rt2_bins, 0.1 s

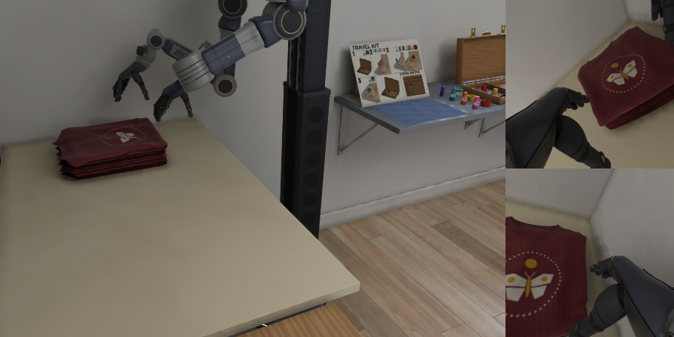R 471 -276 980, 2 20 -98, 88 -47 -8, 96, tips 15 -12 123, 21 104 125, 4 106 125, -13 106 122, -28 105 102. L 362 -54 972, 7 1 -100, -100 -5 -7, 96, tips 15 12 123, 21 -105 124, 4 -106 126, -13 -107 122, -28 -105 102. Base. Camera 660 1410 1505, -33 -83 -45, -93 37 0

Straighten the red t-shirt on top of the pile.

0 137 128 128 133 130 117 0 128 128 128 128 128 128 128 128 128 128 128 128 128 128 128 128 128 128 128 128 128 0 128 128 128 128 128 128 128 128 128 128 128 128 128 128 128 128 128 128
